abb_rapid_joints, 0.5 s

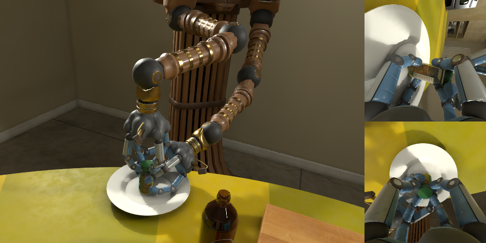R joints -10 89 98 78 -90 -82 95, 730 -567 116, 0 0 -100, -96 -30 0, 42, tips 0 -31 179, 31 0 179, 0 31 178, -31 0 179. L joints -33 58 -46 29 -81 20 -21, 730 -566 48, 27 -90 -34, 75 -2 67, 51, tips 0 36 177, 31 7 176, -5 -35 176, -37 -2 178. Torso joints 406. Camera 1403 -746 614, -82 35 -45, 36 93 7
T_ROB_R: MoveAbsJ [-10.2,89.3,97.6,77.7,-90.5,-82.0,95.3], vmax, fine, tool0;
T_ROB_R: g_MoveTo 42.3;
T_ROB_R: Set_thumb [0.0,-30.7,178.8];
T_ROB_R: Set_index [31.1,-0.2,178.6];
T_ROB_R: Set_middle [0.3,31.1,178.3];
T_ROB_R: Set_ring [-31.2,-0.2,178.6];
T_ROB_L: MoveAbsJ [-33.5,57.9,-45.9,28.9,-81.2,20.4,-21.0], vmax, fine, tool0;
T_ROB_L: g_MoveTo 51.2;
T_ROB_L: Set_thumb [0.0,35.9,177.0];
T_ROB_L: Set_index [31.3,7.0,176.2];
T_ROB_L: Set_middle [-5.2,-34.8,176.1];
T_ROB_L: Set_ring [-36.8,-1.7,177.5];
Set_torso [406.3];

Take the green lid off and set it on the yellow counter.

T_ROB_R: MoveAbsJ [-10.2,89.2,97.7,77.6,-90.5,-82.0,95.3], vmax, fine, tool0;
T_ROB_R: g_MoveTo 33.4;
T_ROB_R: Set_thumb [0.0,-25.7,178.7];
T_ROB_R: Set_index [27.0,-0.2,178.6];
T_ROB_R: Set_middle [0.3,27.1,178.3];
T_ROB_R: Set_ring [-26.1,-0.2,178.7];
T_ROB_L: MoveAbsJ [-33.6,57.8,-45.7,28.8,-81.0,20.3,-21.4], vmax, fine, tool0;
T_ROB_L: g_MoveTo 36.2;
T_ROB_L: Set_thumb [-1.0,27.9,173.8];
T_ROB_L: Set_index [20.3,-10.1,170.9];
T_ROB_L: Set_middle [9.8,-24.7,172.0];
T_ROB_L: Set_ring [-19.8,10.4,169.5];
